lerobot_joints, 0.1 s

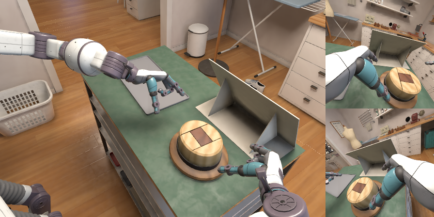R joints 10 60 16 83 113 -60 1, 612 -599 179, 13 80 -59, 99 -16 0, 86, tips 21 -14 152, 21 129 153, 9 54 93. L joints 73 20 -78 107 22 -55 107, 647 -261 177, 1 -72 -70, -100 0 -1, 86, tips 21 14 152, 21 -130 153, 8 -54 93. Torso joints 527. Base. Camera 162 -718 779, 50 51 -70, 71 -70 0
{"right_j1.pos": 10.2, "right_j2.pos": 59.9, "right_j3.pos": 16.3, "right_j4.pos": 82.6, "right_j5.pos": 113.1, "right_j6.pos": -60.2, "right_j7.pos": 0.6, "right_grip.pos": 72, "right_thumb_x.pos": 21.4, "right_thumb_y.pos": -14.2, "right_thumb_z.pos": 151.6, "right_index_x.pos": 21.2, "right_index_y.pos": 129.4, "right_index_z.pos": 152.8, "right_middle_x.pos": 8.6, "right_middle_y.pos": 54.2, "right_middle_z.pos": 92.5, "left_j1.pos": 73.5, "left_j2.pos": 20.0, "left_j3.pos": -77.5, "left_j4.pos": 106.6, "left_j5.pos": 22.3, "left_j6.pos": -55.2, "left_j7.pos": 107.0, "left_grip.pos": 72, "left_thumb_x.pos": 21.2, "left_thumb_y.pos": 14.1, "left_thumb_z.pos": 151.6, "left_index_x.pos": 21.3, "left_index_y.pos": -129.5, "left_index_z.pos": 152.6, "left_middle_x.pos": 8.2, "left_middle_y.pos": -54.4, "left_middle_z.pos": 92.6, "t1.pos": 526.6, "forward.pos": 0.0, "left.pos": 0.0, "turn_left.pos": 0.0}

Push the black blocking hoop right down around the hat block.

{"right_j1.pos": 10.6, "right_j2.pos": 60.3, "right_j3.pos": 16.4, "right_j4.pos": 82.1, "right_j5.pos": 113.5, "right_j6.pos": -60.9, "right_j7.pos": 0.6, "right_grip.pos": 72, "right_thumb_x.pos": 21.4, "right_thumb_y.pos": -14.4, "right_thumb_z.pos": 152.1, "right_index_x.pos": 21.4, "right_index_y.pos": 129.6, "right_index_z.pos": 152.3, "right_middle_x.pos": 8.6, "right_middle_y.pos": 54.2, "right_middle_z.pos": 92.4, "left_j1.pos": 74.2, "left_j2.pos": 20.4, "left_j3.pos": -77.3, "left_j4.pos": 107.1, "left_j5.pos": 23.4, "left_j6.pos": -55.4, "left_j7.pos": 106.6, "left_grip.pos": 72, "left_thumb_x.pos": 21.7, "left_thumb_y.pos": 13.8, "left_thumb_z.pos": 152.0, "left_index_x.pos": 21.1, "left_index_y.pos": -130.3, "left_index_z.pos": 152.6, "left_middle_x.pos": 8.2, "left_middle_y.pos": -54.4, "left_middle_z.pos": 92.7, "t1.pos": 526.2, "forward.pos": 0.0, "left.pos": 0.1, "turn_left.pos": 0.0}
